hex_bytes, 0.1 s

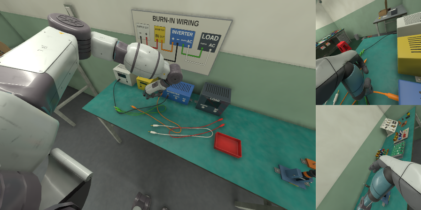R 590 320 -98, -2 19 98, 99 13 -1, 119, tips 21 -14 152, 30 130 154, 6 130 155. L -37 545 518, -3 99 16, 98 0 20, 6, tips 24 -39 133, 26 -77 135, 9 -54 92. Base. Head 26 51. Camera 622, 0 77 63, 100 0 0

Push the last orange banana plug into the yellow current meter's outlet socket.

8008008008008008000008008008008008008008008008007F67797FC8207FA71EF24800800800800800800800800800800800800800800
